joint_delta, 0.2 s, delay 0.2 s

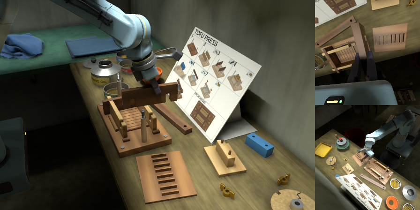R joints -9 26 -35 98 17 50 133, 597 -150 241, 35 -4 -94, -11 -99 0, 13. Torso joints 505. Camera 310 -851 669, 32 78 -54, 92 -38 0

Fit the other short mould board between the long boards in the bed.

R422485523586531411525487
